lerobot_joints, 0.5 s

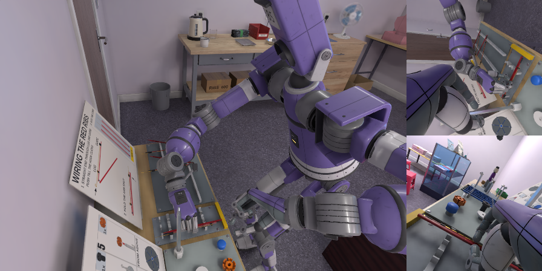R joints 84 7 -70 66 100 -52 -54, 481 178 13, -13 32 -94, -2 94 33, 0, tips 17 36 106, 19 57 108, 7 43 68, -10 42 61. L joints 98 108 -74 131 127 -33 -103, 416 309 212, 72 1 -69, -1 100 0, 5, tips 15 -33 124, 15 -61 126, 6 -44 74, -10 -40 66. Torso joints 384. Base. Camera 611 585 710, -26 -76 -60, -96 28 7
{"right_j1.pos": 84.5, "right_j2.pos": 6.5, "right_j3.pos": -70.0, "right_j4.pos": 66.0, "right_j5.pos": 99.8, "right_j6.pos": -51.8, "right_j7.pos": -54.3, "right_grip.pos": 0, "right_thumb_x.pos": 17.2, "right_thumb_y.pos": 35.7, "right_thumb_z.pos": 105.9, "right_index_x.pos": 18.5, "right_index_y.pos": 56.6, "right_index_z.pos": 107.6, "right_middle_x.pos": 6.6, "right_middle_y.pos": 43.4, "right_middle_z.pos": 68.4, "right_ring_x.pos": -9.9, "right_ring_y.pos": 41.6, "right_ring_z.pos": 60.6, "left_j1.pos": 98.4, "left_j2.pos": 108.3, "left_j3.pos": -73.7, "left_j4.pos": 130.7, "left_j5.pos": 127.4, "left_j6.pos": -33.4, "left_j7.pos": -103.3, "left_grip.pos": 5, "left_thumb_x.pos": 14.9, "left_thumb_y.pos": -32.7, "left_thumb_z.pos": 124.5, "left_index_x.pos": 15.4, "left_index_y.pos": -61.2, "left_index_z.pos": 125.7, "left_middle_x.pos": 6.4, "left_middle_y.pos": -43.8, "left_middle_z.pos": 74.2, "left_ring_x.pos": -9.8, "left_ring_y.pos": -40.3, "left_ring_z.pos": 65.9, "t1.pos": 383.9, "forward.pos": 0.0, "left.pos": 0.0, "turn_left.pos": 0.0}

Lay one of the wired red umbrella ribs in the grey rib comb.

{"right_j1.pos": 84.1, "right_j2.pos": 6.3, "right_j3.pos": -70.0, "right_j4.pos": 65.4, "right_j5.pos": 99.8, "right_j6.pos": -51.8, "right_j7.pos": -54.9, "right_grip.pos": 0, "right_thumb_x.pos": 17.2, "right_thumb_y.pos": 34.7, "right_thumb_z.pos": 105.9, "right_index_x.pos": 18.5, "right_index_y.pos": 55.5, "right_index_z.pos": 107.1, "right_middle_x.pos": 6.5, "right_middle_y.pos": 43.4, "right_middle_z.pos": 68.8, "right_ring_x.pos": -9.9, "right_ring_y.pos": 41.6, "right_ring_z.pos": 60.5, "left_j1.pos": 98.4, "left_j2.pos": 108.3, "left_j3.pos": -73.7, "left_j4.pos": 130.7, "left_j5.pos": 127.4, "left_j6.pos": -33.4, "left_j7.pos": -103.3, "left_grip.pos": 5, "left_thumb_x.pos": 14.9, "left_thumb_y.pos": -32.7, "left_thumb_z.pos": 124.5, "left_index_x.pos": 15.4, "left_index_y.pos": -60.4, "left_index_z.pos": 125.7, "left_middle_x.pos": 6.4, "left_middle_y.pos": -43.7, "left_middle_z.pos": 73.5, "left_ring_x.pos": -9.8, "left_ring_y.pos": -40.4, "left_ring_z.pos": 65.2, "t1.pos": 383.9, "forward.pos": 0.0, "left.pos": 0.0, "turn_left.pos": 0.0}
